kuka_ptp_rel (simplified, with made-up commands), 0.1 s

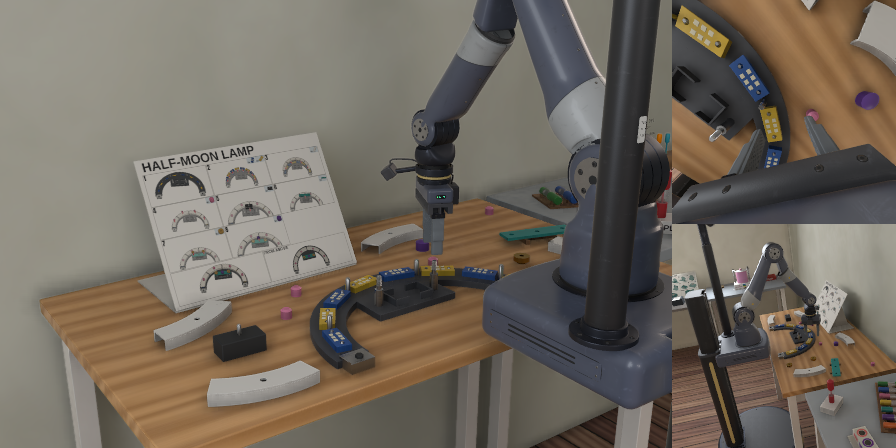R joints -4 41 104 0 36 -60, 445 29 69, 0 0 -100, 90 -44 0, 59. Torso joints 581. Base. Camera -697 984 612, 80 -51 -32, -55 -84 -1

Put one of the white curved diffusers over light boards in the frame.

PTP_REL {A1 0.77, A2 1.33, A3 -3.92, A4 -0.03, A5 2.54, A6 -4.49}
GRIP(63.0)
